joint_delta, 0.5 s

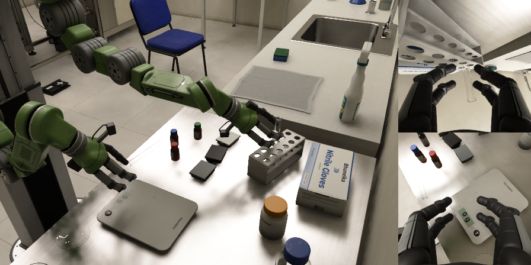R joints 8 12 33 96 112 -165 126, 558 -130 105, 31 49 -82, 83 -55 -1, 46, tips 18 -31 147, 18 31 147, -18 32 146, -18 -31 146. L joints -10 50 30 17 -22 -74 -21, 842 211 110, 64 49 -59, -54 83 11, 33, tips 18 25 146, 18 -24 146, -18 -25 146, -18 26 147. Torso joints 671. Camera 1051 -605 695, -40 71 -58, 88 48 -2

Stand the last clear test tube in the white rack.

R456445584468500499489499i500500500m500500500r500500500 L491450580520529445491501t500500500i500500500m500500500r500499500
